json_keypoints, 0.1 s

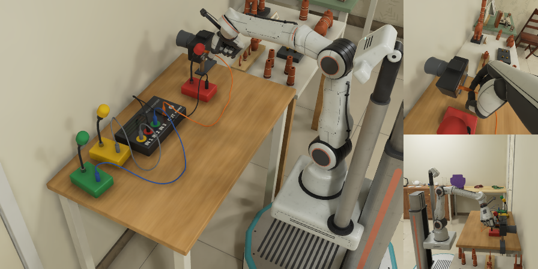R 630 -195 125, 44 16 -89, -2 -98 -18, 0, tips 22 58 153, 26 78 156, 9 63 90, -14 59 80, -31 59 73. Base. Camera -146 1281 1266, 35 -64 -69, -87 -48 0
{"arm": {"points": [577.3, -213.3, 231.8, 629.8, -184.8, 127.3, 629.5, -204.4, 123.7], "thumb": [22.4, 58.0, 153.3], "index": [26.1, 78.3, 156.2], "middle": [9.5, 62.6, 90.2], "ring": [-14.5, 59.3, 80.1], "little": [-31.2, 59.2, 72.6]}, "base": [0.0, 0.0, 0.000]}

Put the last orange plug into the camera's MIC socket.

{"arm": {"points": [590.8, -212.6, 235.7, 642.3, -183.6, 130.8, 642.3, -203.3, 127.3], "thumb": [28.4, 82.7, 139.7], "index": [31.6, 53.8, 141.0], "middle": [9.5, 63.3, 89.5], "ring": [-14.7, 60.5, 79.6], "little": [-30.5, 58.8, 72.8]}, "base": [0.3, -0.1, 0.000]}
